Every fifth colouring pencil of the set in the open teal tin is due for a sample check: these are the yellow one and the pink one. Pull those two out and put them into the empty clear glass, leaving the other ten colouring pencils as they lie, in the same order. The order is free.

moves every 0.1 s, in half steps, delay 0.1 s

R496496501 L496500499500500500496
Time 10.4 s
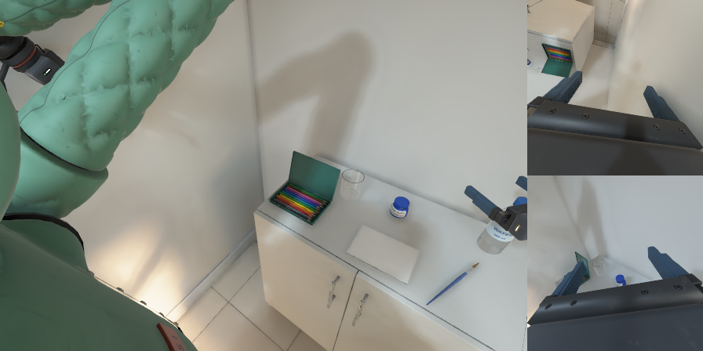C541 R622611359485510598599498516110e591664200 L387572408524591535421497561110e494496377

R486504504498498498500 L500496502499500506500
R469516511495494497500 L505490507495498517491
R450530518491490495500 L512488512492498528500
R439538522489488494500 L519486515493498532500
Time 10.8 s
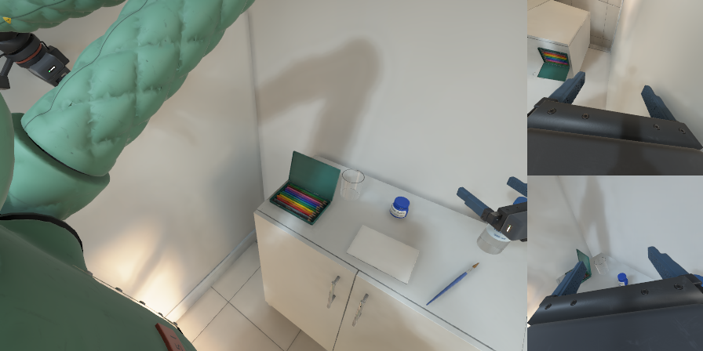C541 R618614361482512598598497519110e591664200 L388571409516593533421492560101e499500375

R448528518491490495500 L514488514496498525500e574590468
R473510508495494497500 L503494506498498512500e544582499
Le524576521
Le514574526
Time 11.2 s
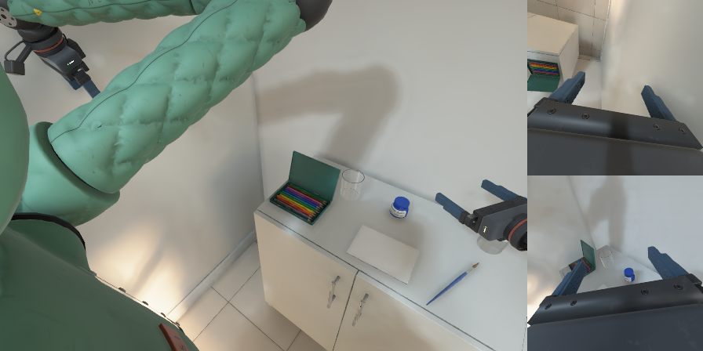C541 R610619364477518596597495525110e592663202 L392569411501595530422482560101e511515371

Le514578526
Le512576524
Le510576525
Le506578525
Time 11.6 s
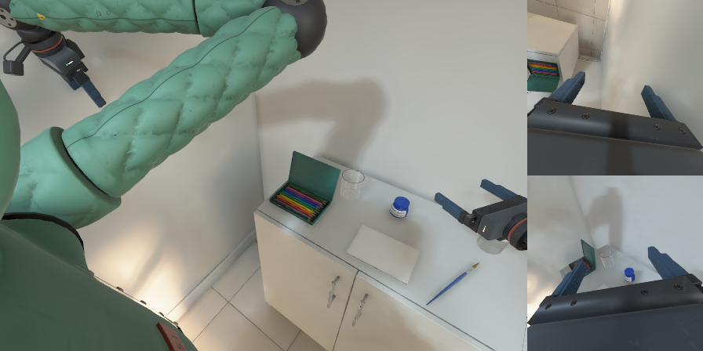C541 R610619364477518595597495525110e592663202 L391570411501595530422482560101e512529378

Le502580528
Le500578526
R490498502 L496498503500500502493e503580518
R467516509496494499500 L508496513500500514500e530590483
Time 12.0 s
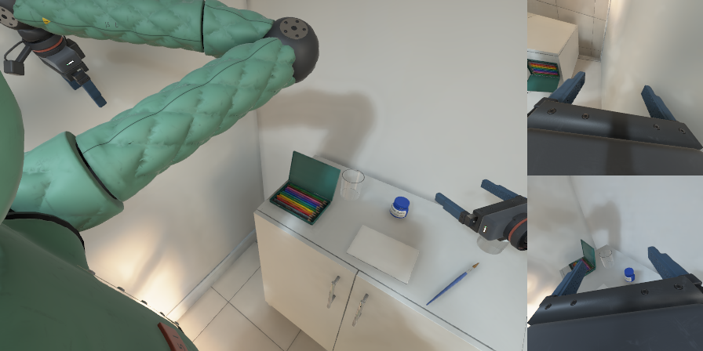C541 R610619364477518595597495525110e592663202 L391570411501595530422482560101e510543386

R444530519489488496500 L524494524501500528484e556604444
R435538525487486494500 L538496532506500536500
R437536524489486494500 L540500536509500533500
R456520515493490495500 L522500525505500521500e528600457
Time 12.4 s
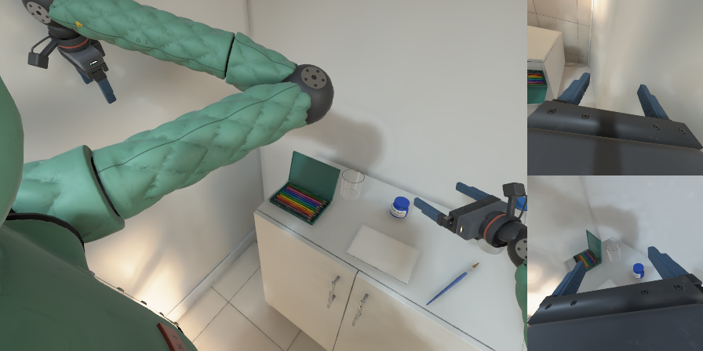C541 R599626368470526592594494533110e592664205 L398569416482593533427465559085e518562379

R479504505 L502500510e496584501
Le481576521
Le481574519
Le479572518
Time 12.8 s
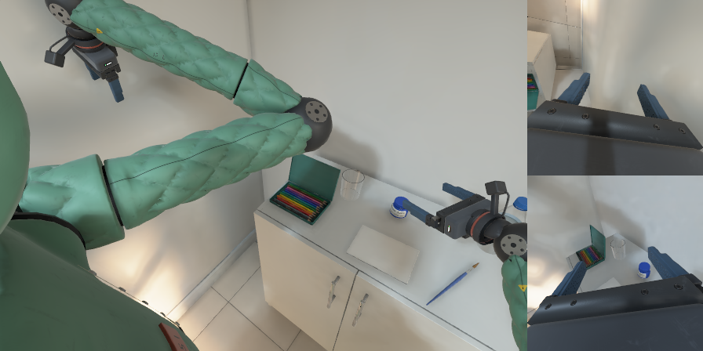C541 R595628370467528590593493536110e593664207 L400569419476591534430459558085e518578378

Le477570518
R496502499 L500500502502500502489e476574512
R477510508496496499500 L517508519509502509500e494582477
R454522516491492495500 L536514537515504516500e506608446
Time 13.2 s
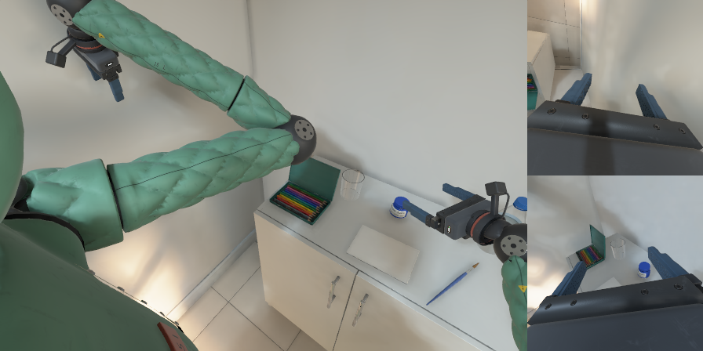C541 R595629369467528590593493536110e592664206 L401569419474590535430457558074e512591383

R456522515491492495500 L536514537512504514500e500608451
R477510508 L515508520507504507500e483580482
R490500502500498498500 L499502506e471560507
L492498499502500500500e466554514
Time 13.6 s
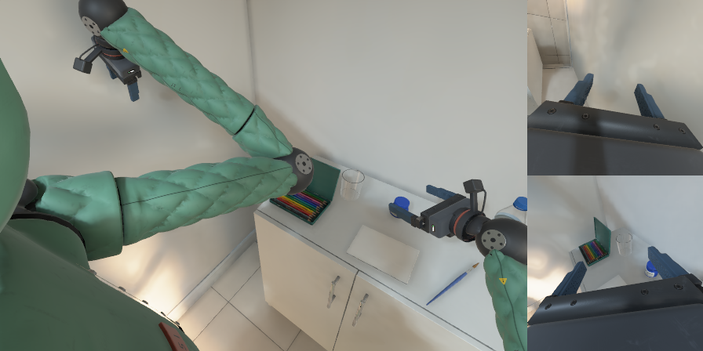C541 R588633372464533587591493541110e593664210 L407572425468585543436447556074e511610377

R486500502498498498500 L503504506504502501490e475558496
R463518512493492497500 L533520531515508506500e500576447
R443532521489488496500 L561538553524514508480e515592406
R433538525487486494500 L572548557527518506500e509600395
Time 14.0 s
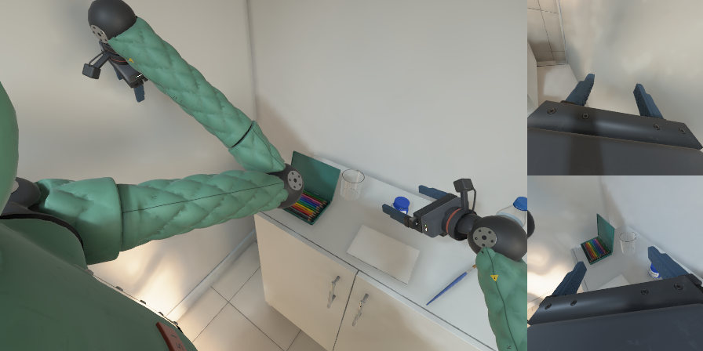C541 R583635374461536585589493544110e593664211 L412575430467580550440441554060e506622377

R431536525489486494500 L570554556529520501492e470624414
R431538523489486492500 L567558552526522496500e429644437
R427538526487486492500 L567564550523526492492e406646444
R429538526487486492500 L568566546522530488500e398634444
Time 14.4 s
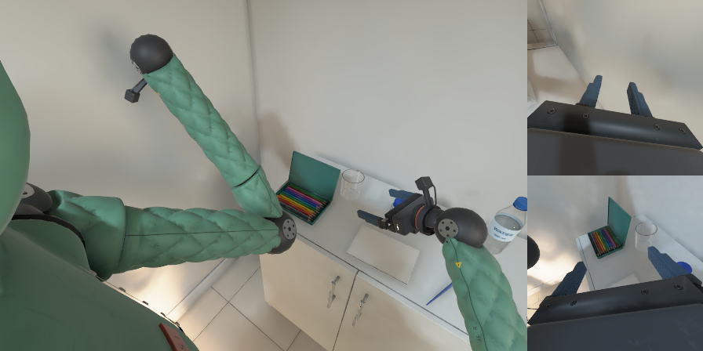C541 R569644379455546577584493554110e592665219 L428587441475569568448431550038e499647360

R431542523487484494500 L571570541520532487496e401620439
R433540523487484494500 L574570535514534486500e409600440
R435542523487486494500 L575570528510534484500e422580442
R437542522487486494500 L571570523508536485500e423568448
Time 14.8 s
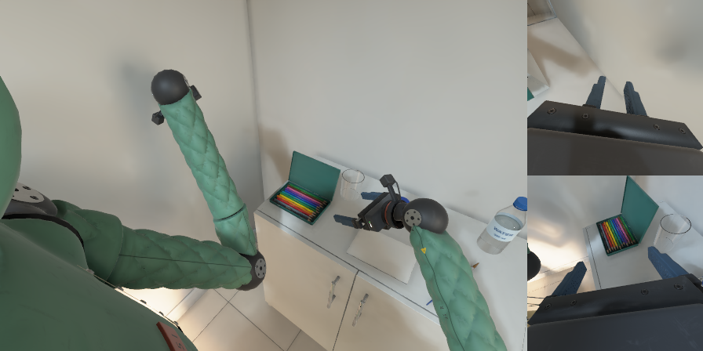C541 R555653385449555566577495564110e591666229 L444602450498561579453429553034e479672349

R435546523487484492500 L568574519503536483500e434558452
R435548523487484492500 L565572516499536484500e429550465
R441552522487486494500 L563568512495536485500e448534468
R446554519489486494500 L560566507494538485500e457526474
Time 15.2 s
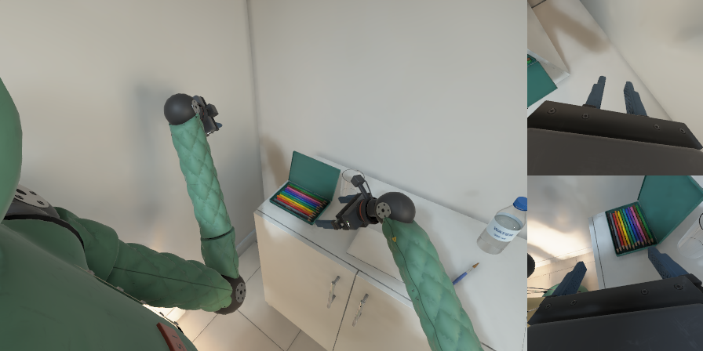C541 R541664390445563554569498572110e589668240 L459618453524559577461433563034e464684339

R458550515491488493500 L559560501492536485500e447526486
R471538511 L554560497488536490500e457520495
R483526507498498498500 L552556496486536490500e483508497
R492514501 L551554492484536490500
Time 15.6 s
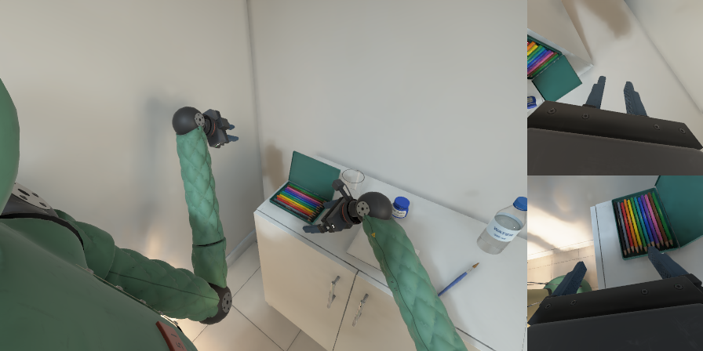C541 R534674393444568547564500577110e586669247 L472632454548562563474442577034e454690335

L549552488485534492500e492502503
L546548486483532495500e460510517
L540548485483532495500e455510521
L538548484481534497500e473504523
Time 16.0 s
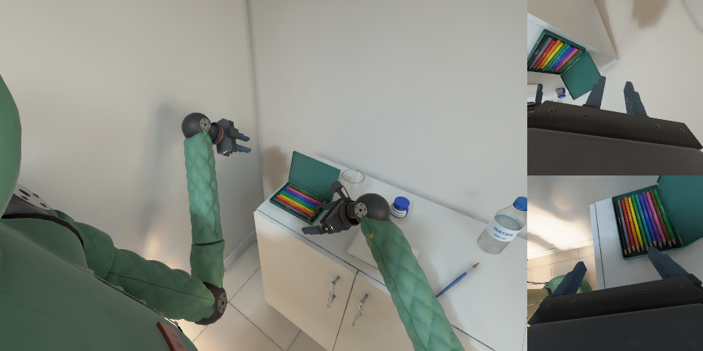C541 R533676393444568547564500577110e585670247 L483643451564565541492453588034e450691335

R498498500 L538542482481534497500e468502527
L538540482481532497500e437508538
L535540478480532499500e418508546
R498496498 L531540477478532500500e415504550
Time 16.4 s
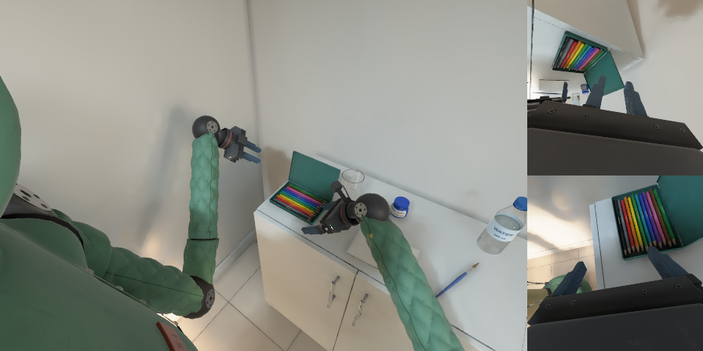C541 R533676393444568547564500577110e585670247 L491653448572568515513466593034e441693340

L531536477480532499500e416498554
L529534477480532501500e420492557
L526532475480532501500e425486561
L526532475480532501500e429480562
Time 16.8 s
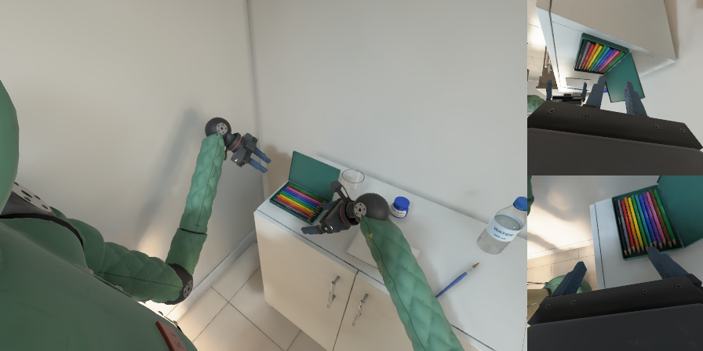C541 R533676393444568547564500577110e585670247 L498662443571569487535480591034e423693350

L526530475480530501500e439476562
L522526476480530503500e453474560
L521524476482528503500e465474556
L517518481486522502500e470474551
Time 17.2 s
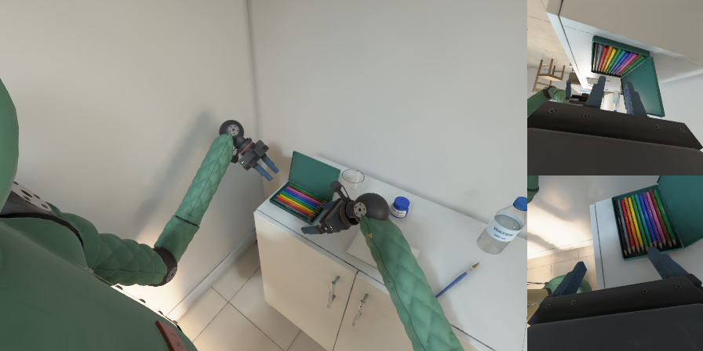C541 R533676394444568547564500577110e585670247 L504669438564566461556494583034e409689362

L512512486490518502500e475476545
L507506491494510501500e488484528
hold
hold
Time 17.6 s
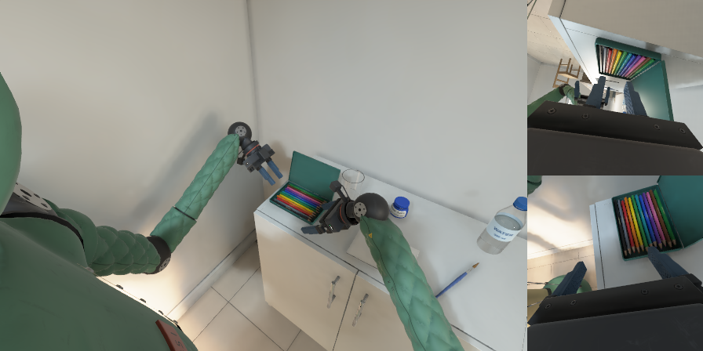C541 R533676394444568547564500577110e585670247 L506672436559564451564500577034e403685370

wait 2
L499496496
R499494496 L499494496
L501494496
R501496496
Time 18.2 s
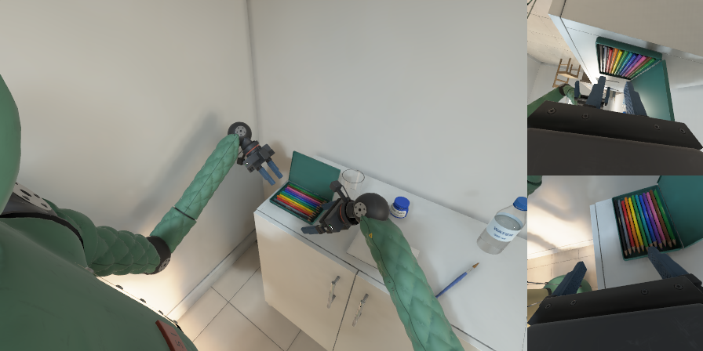C541 R533675393444568547564500577110e585670247 L506671436559564451564500577034e403685370

hold
hold
R487514508 L498504498e494494511
R475530520 L498510500e482490515
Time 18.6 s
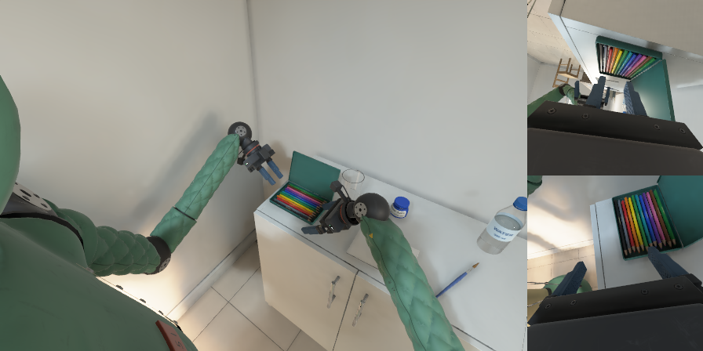C541 R533676393444568547564500577110e585670247 L506672435559564451564500577034e403685370

R472538525 L496516503e480490515
R475536522 L496514503e480488515
R485528510 L498512500e480488515
R494520501 L500506498e482488517
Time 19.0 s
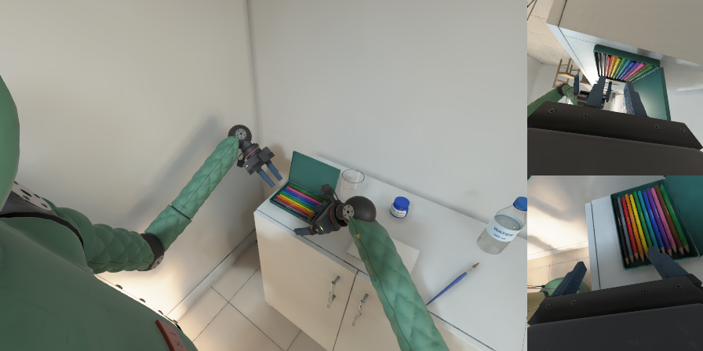C541 R527684399444568547564500577110e580672251 L505675436559564451564500577034e397683372

R502516498 L498502498
R500512498 L500498498
R500506498
hold
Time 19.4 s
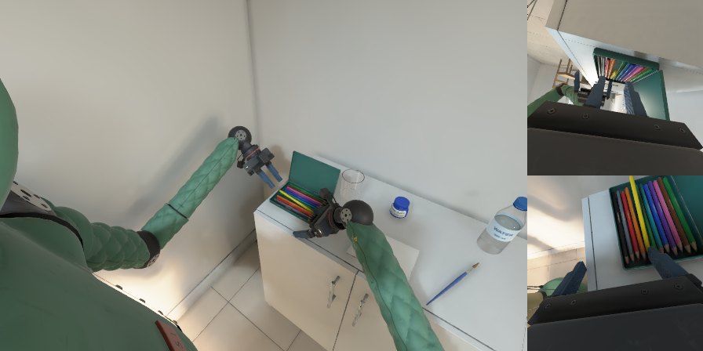C541 R527688399444568547564500577110e579673251 L505676436559564451564500577034e394682373

hold
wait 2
L510508488502500500494e492492511
L521518480502500500487e482488515
L524524476500498500500e493496505
